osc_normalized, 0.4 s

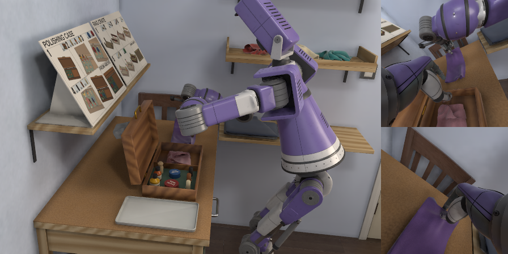R 568 -246 69, 1 -4 -100, 33 -94 4, 0, tips 15 40 122, 16 55 124, 7 45 62, -10 43 55. L 432 10 132, 14 -15 -98, -65 73 -21, 24, tips 15 -19 124, 15 -74 125, 6 -43 74, -10 -40 66. Base. Camera -147 1474 826, 34 -85 -39, -92 -39 5

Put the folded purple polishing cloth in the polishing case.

[-0.002, 0.017, 0.086, -0.030, -0.017, 0.033, 1.00, 0.000, 0.000, 0.000, 0.000, 0.000, 0.000, 0.000, 0.000, 0.000, 0.000, 0.000, 0.000, 0.000, 0.000, 0.000, 0.000, 0.000, 0.000, 0.49, 0.000, 0.000, 0.000, 0.000, 0.000, 0.000, 0.000, 0.000, 0.000, 0.000, 0.000, 0.000, 0.000, 0.000, 0.000]
